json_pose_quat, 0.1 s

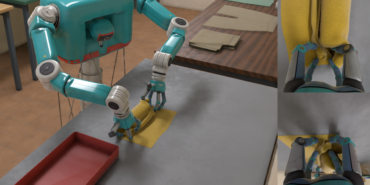R 550 -247 19, -10 35 -93, -87 43 26, 43, tips 0 -27 122, 28 0 122, 0 29 123, -31 0 123. L 490 -43 19, 10 -36 -93, -50 -83 26, 46, tips 0 31 123, 32 0 123, 0 -29 122, -28 0 122. Base. Camera 1353 -1022 849, -60 62 -50, 71 70 2
{"right": {"position": [0.550, -0.247, 0.019], "rotation": [0.047, -0.503, 0.844, 0.182], "gripper": 0.043, "thumb": [0.000, -0.027, 0.122], "index": [0.028, 0.000, 0.122], "middle": [0.000, 0.029, 0.123], "ring": [-0.031, 0.000, 0.123]}, "left": {"position": [0.490, -0.043, 0.019], "rotation": [0.164, 0.951, -0.246, 0.096], "gripper": 0.046, "thumb": [0.000, 0.031, 0.123], "index": [0.032, 0.000, 0.123], "middle": [0.000, -0.029, 0.122], "ring": [-0.028, 0.000, 0.122]}, "base": [0.000, 0.000, 0.000]}

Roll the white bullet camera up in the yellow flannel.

{"right": {"position": [0.550, -0.247, 0.017], "rotation": [0.047, -0.502, 0.844, 0.182], "gripper": 0.065, "thumb": [0.000, -0.040, 0.123], "index": [0.035, 0.000, 0.123], "middle": [0.000, 0.040, 0.123], "ring": [-0.033, 0.000, 0.123]}, "left": {"position": [0.491, -0.043, 0.018], "gripper": 0.063, "thumb": [0.000, 0.040, 0.123], "index": [0.033, 0.000, 0.123], "middle": [0.000, -0.037, 0.123], "ring": [-0.038, 0.000, 0.123]}}
